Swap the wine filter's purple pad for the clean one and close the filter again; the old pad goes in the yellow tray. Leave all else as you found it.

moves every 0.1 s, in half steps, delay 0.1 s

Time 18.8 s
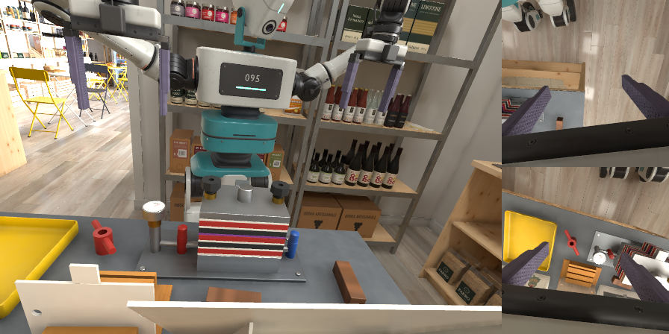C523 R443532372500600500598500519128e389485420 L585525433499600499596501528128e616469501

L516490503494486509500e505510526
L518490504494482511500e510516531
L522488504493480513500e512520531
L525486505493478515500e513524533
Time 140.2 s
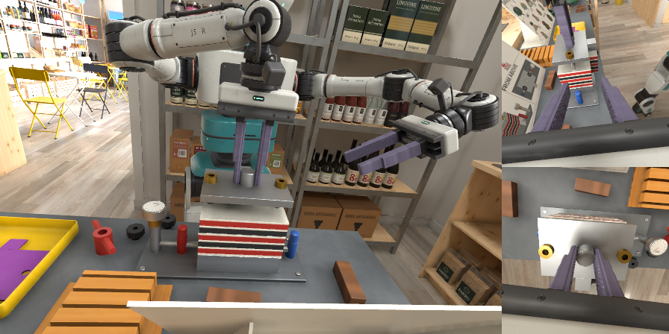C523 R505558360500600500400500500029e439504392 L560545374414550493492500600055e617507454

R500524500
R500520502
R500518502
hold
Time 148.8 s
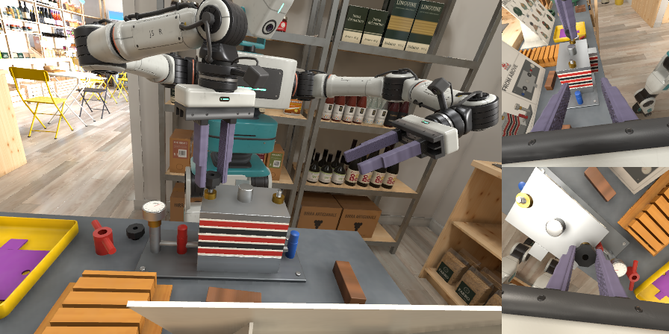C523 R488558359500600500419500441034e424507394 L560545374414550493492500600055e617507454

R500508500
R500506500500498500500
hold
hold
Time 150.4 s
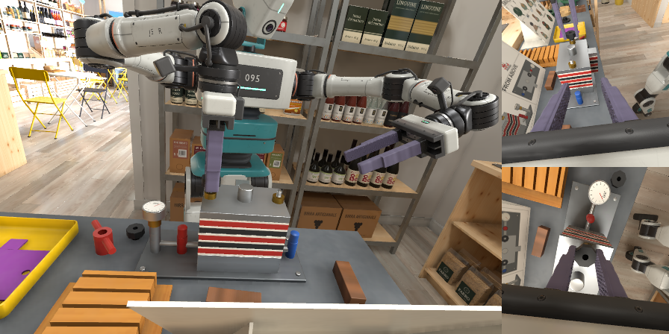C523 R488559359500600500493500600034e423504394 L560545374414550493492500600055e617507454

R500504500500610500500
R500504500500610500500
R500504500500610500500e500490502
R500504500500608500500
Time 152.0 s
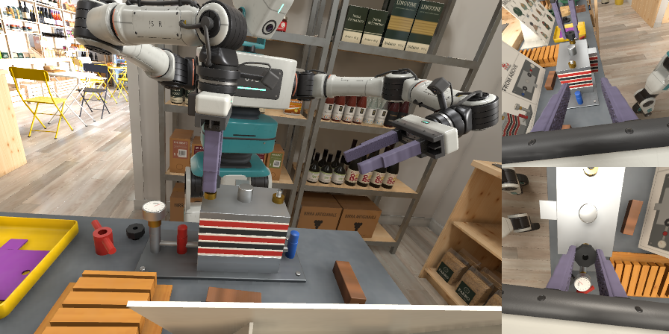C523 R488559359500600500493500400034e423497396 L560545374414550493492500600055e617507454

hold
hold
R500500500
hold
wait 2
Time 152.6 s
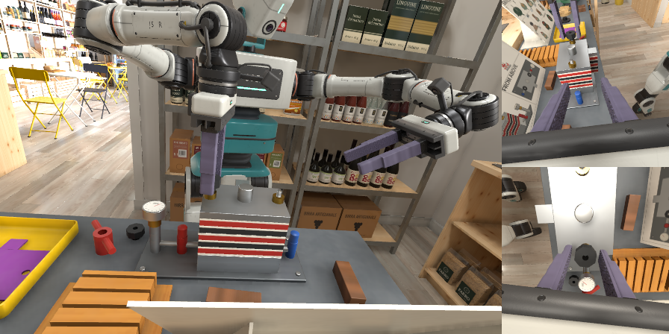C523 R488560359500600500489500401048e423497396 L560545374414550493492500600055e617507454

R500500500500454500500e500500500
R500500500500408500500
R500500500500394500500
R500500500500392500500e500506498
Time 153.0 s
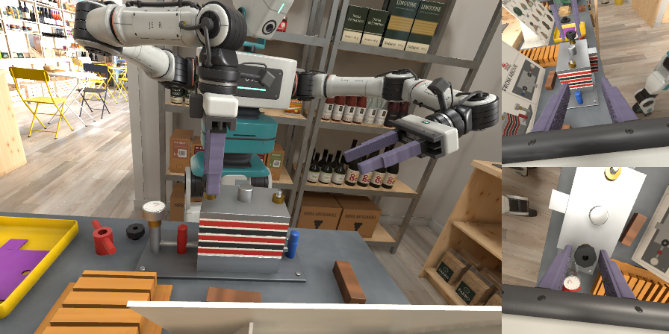C523 R488560359500600500534500406048e423497396 L560545374414550493492500600055e617507454

R500500500500390500500
R500500500500392500500
R500500500500392500500
R500500500500392500500e500506498
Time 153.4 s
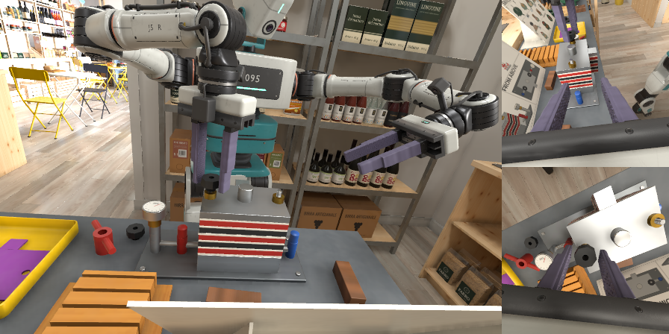C523 R488559359500600500592500462048e423500395 L560545374414550493492500600055e617507454

R500500500500392500500
R500500500500392500500
R500500500500392500500e502506498
R500500500500390500500
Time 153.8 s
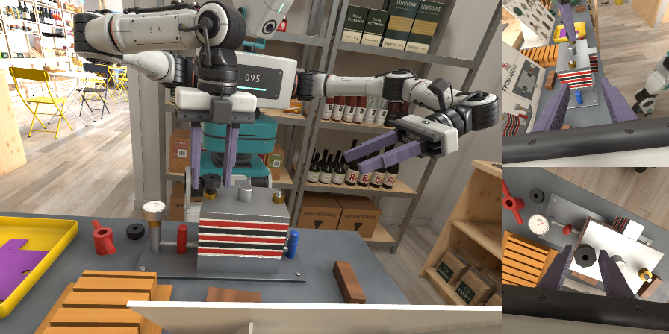C523 R488560359500600500590499543048e423502395 L560545374414550493492500600055e617506454

R500500500498390500500
R500500500498392500500e500504498
R500500500500392502500
R500500500500392502500
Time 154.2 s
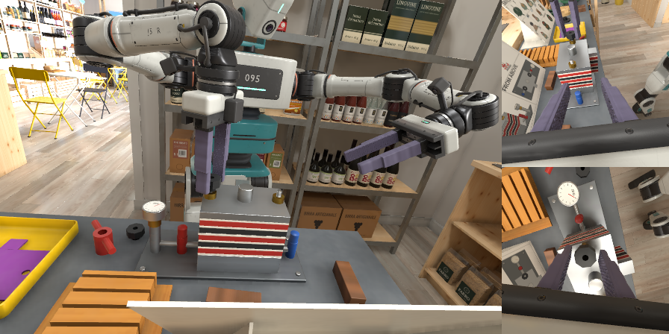C523 R488559359500600500528500596048e422503395 L560545374414550493492500600055e617507454

R500500500500392500500e500502500
R500500500500392500500
R500500500498392500500
R500500500500392500500
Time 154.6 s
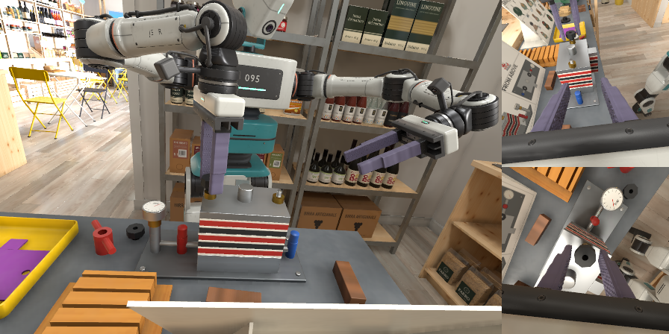C523 R488559359500600500447500585048e423504394 L560545374414550493492500600055e617507454

R500500500500392500500e500502500
R500500500500392500500
R500500500500392500500
R500500500500392500500e498506500
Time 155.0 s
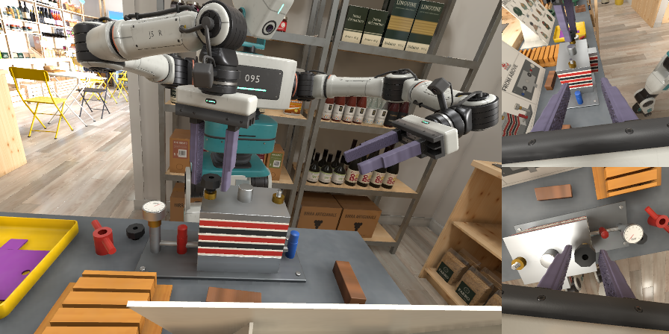C523 R488559359500600500402500518048e423506394 L560545374414550493492500600055e617507454

R500500500500390500500
R500498500500398500460
R500500500500440500460
R500502500500482500460
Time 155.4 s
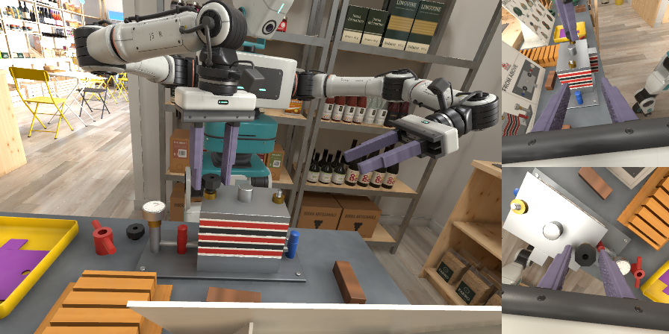C523 R488559359500600500418500443048e423507394 L560545374414550493492500600055e617507454

R500500500
R500500500500508500490e495492503
R500500500500546500490e500488502
R500500500500588500490
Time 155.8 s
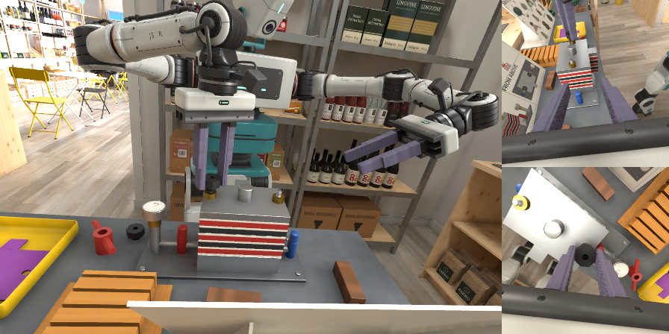C523 R488559359500600500410500455035e423506394 L560545374414550493492500600055e617507454

R500500500500606500500
R500500500500608500500
R500500500500608500500e495492503
R500500500500608500500
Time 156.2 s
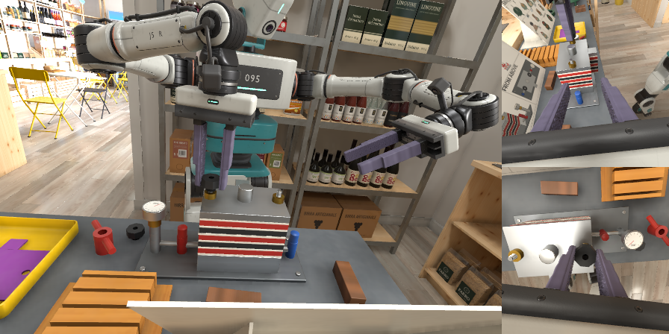C523 R488559359500600500403500526035e423506394 L560545374414550493492500600055e617507454

R498500500500608500500
R498500500500608500500
R498500500500608500500e500488502
R498500500500608500500
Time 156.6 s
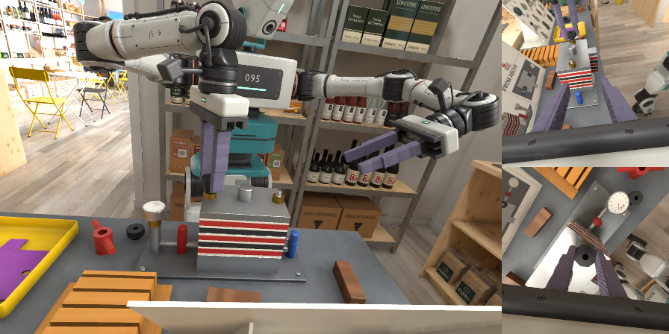C523 R488559359500600500454500589035e423505394 L560545374414550493492500600055e617507454

R498500500500608500500
R498500500500608500500
R498500500500610500500e500490502
R498500500500610500500
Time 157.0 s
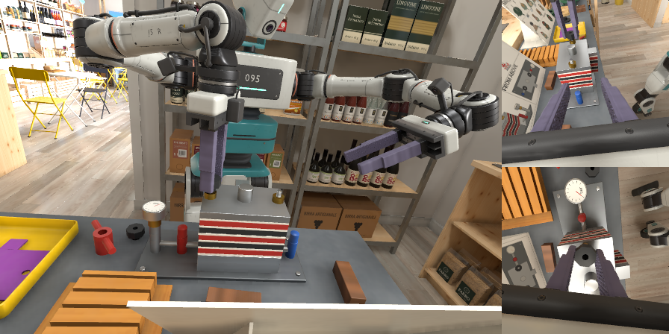C523 R488559358500600500535500594035e423504394 L560545374414550493492500600055e617507454

R498500502502608500500
R498500502502608500500e500492502
R498500502502608500500
R500500502500608500500
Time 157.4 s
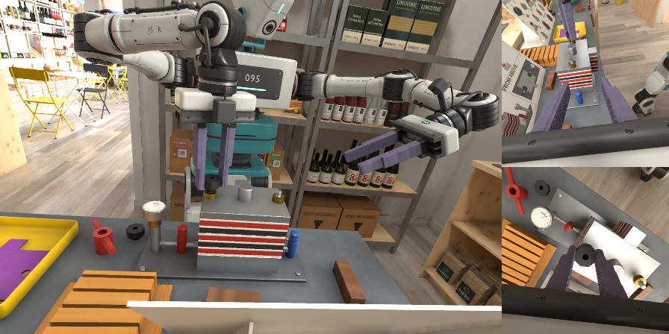C523 R488560358500600500596500527035e423501395 L560545374414550493492500600055e617507454

R500500502500608500500e502488502
R500500502502608500500
R500500502502608500500
R500500502500608500500e499486504
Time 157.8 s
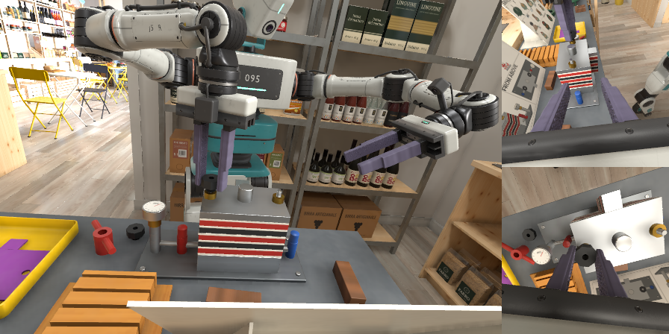C523 R488560358500600500590500456035e423500395 L560545374414550493492500600055e617507454

R500500502500608500500
R500500500500608500500
R500500500500608500500
R500500500500602500513e499488504
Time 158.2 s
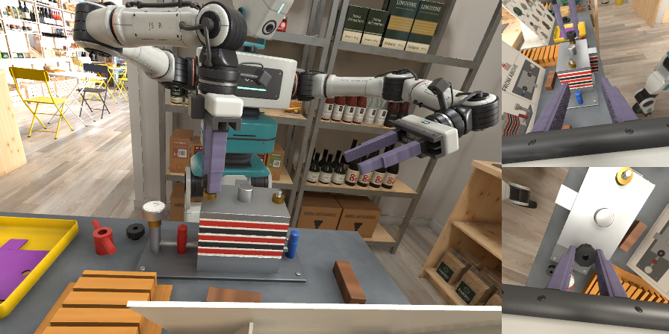C523 R488560358500600500518500402035e423497396 L560545374414550493492500600055e617507454

R500500500500564500500
R500500500500522500500
hold
hold
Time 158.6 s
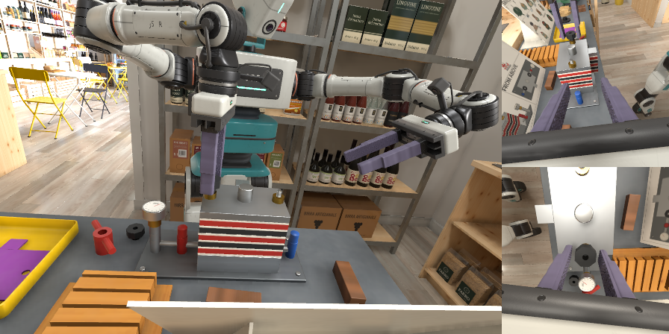C523 R488560359500600500489500401048e423496396 L560545374414550493492500600055e617506454

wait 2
R500500500500454500500
R500500500500408500500
R500500500500392500500e498506500
R500500500500392500500
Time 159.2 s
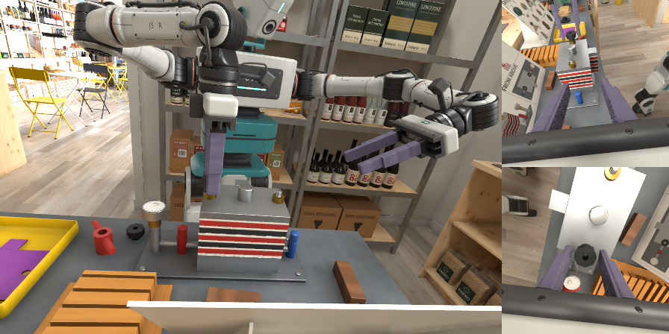C523 R488560358500600500543500410048e423498396 L560545374414550493492500600055e617507454

R500500500500392500500
R500502500500392500500
R500500500500390500500e500506498
R500500500500390502500
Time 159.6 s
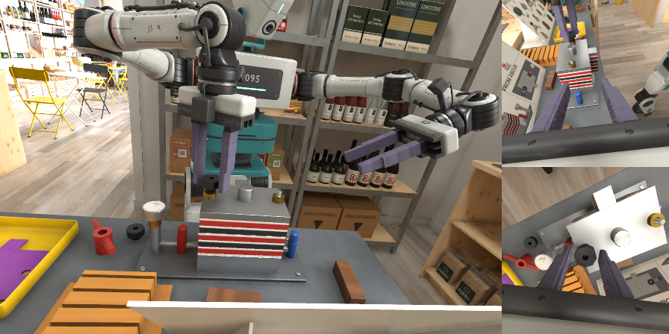C523 R488560359500600500596500472048e422500395 L560545374414550493492500600055e617507454

R500500500500392500500
R500500500500392500500
R500500500500392500500e502502498
R500500502500392502500
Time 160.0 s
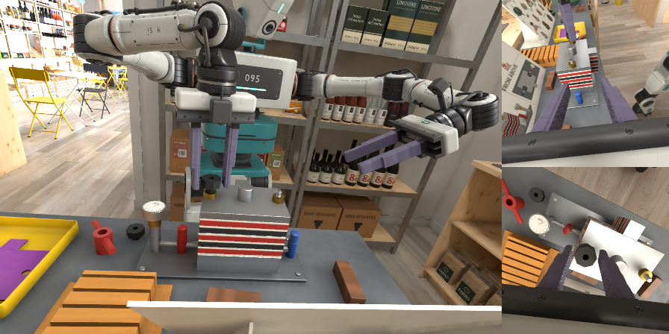C523 R488560359500600500585499553048e423502395 L560545374414550493492500600055e617507454

R500500500500392500500
R500502500500392500500
R500500500498392500500e498504500
R500500500498392500500
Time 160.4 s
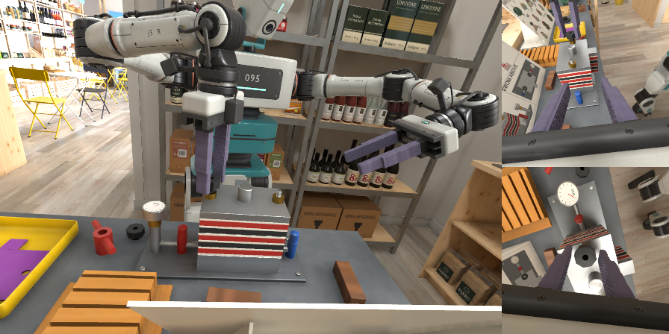C523 R488560359500600500518500598048e422504394 L560545374414550493492500600055e617507454

R500498500500392500500
R500500500500392502500e504500499
R500500500500390500500
R500500500500390500500
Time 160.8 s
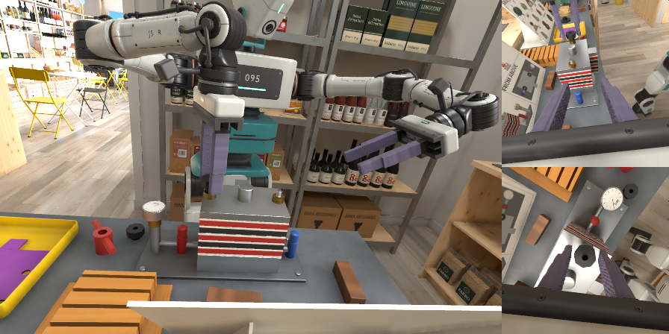C523 R488560359500600500447500585048e423504394 L560545374414550493492500600055e617507454

R500502500500392500500
R500500500500392500500e500502500
R500500500498392500500
R500498500498392500500
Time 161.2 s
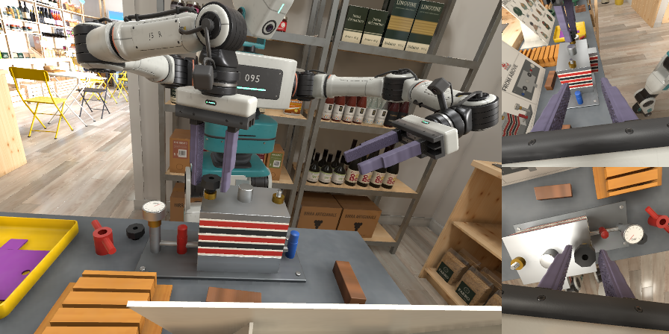C523 R488560359500600500402500518048e423506394 L560545374414550493492500600055e617507454

R500500500500392500500e500502500
R500500498500400500460
R500500500500440500460
R500500500500480500460
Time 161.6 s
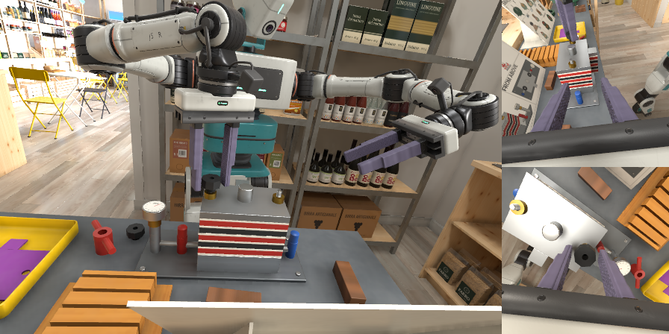C523 R488560359500600500416500445048e423507394 L560545374414550493492500600055e617507454

R500500500500498500460
R500500500500510500490
R500500500500548500490
R500500500500588500490e498494502
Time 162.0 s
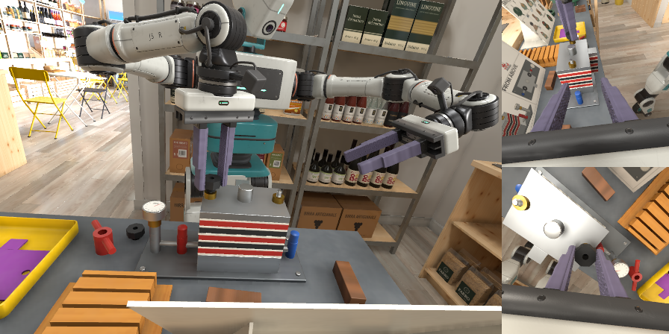C523 R488560359500600500414500449036e423507394 L560545374414550493492500600055e617507454

R500502500500604500500
R500502500500608500500
R500502500500608500500e495494503
R498502500500608500500
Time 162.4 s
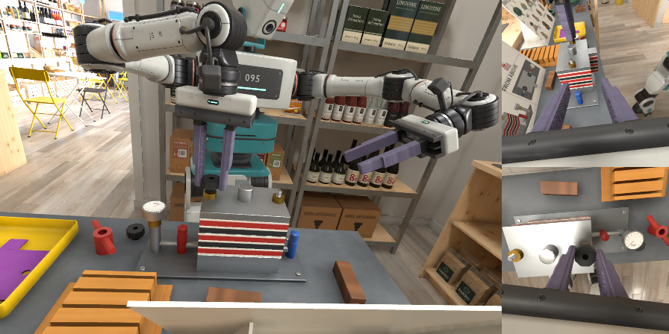C523 R488560359500600500403500526036e423506394 L560545374414550493492500600055e617507454

R498502500500608500500
R498502500500608500500e495494503
R498502500500608500500
R498502500500608500500
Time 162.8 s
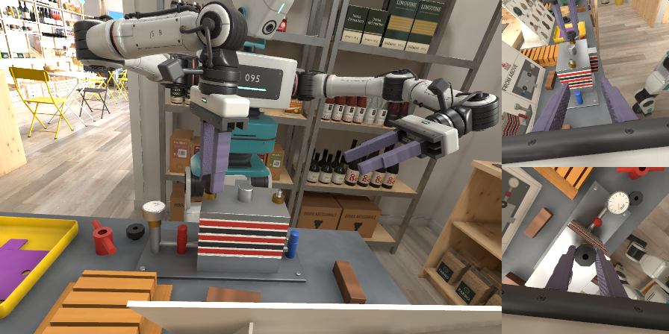C523 R488560359500600500463500593036e423504394 L560545374414550493492500600055e617507454

R498502500500608500500e500490502
R498502500500610500500
R498502500500610500500
R498502500500608500500
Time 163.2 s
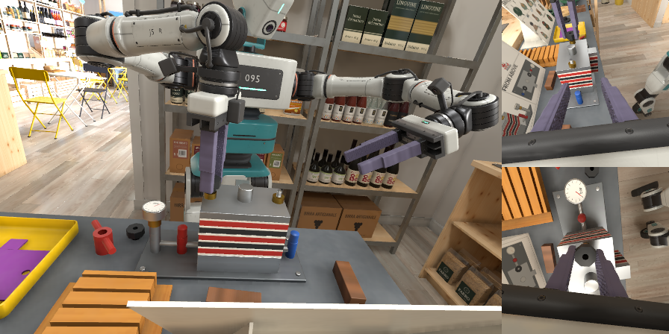C523 R488560358500600500535500594036e423503395 L560545374414550493492500600055e617507454

R498502502500608500500e495492503
R498502502500608500500
R498502502500608500500
R500502502500608500500e500490502
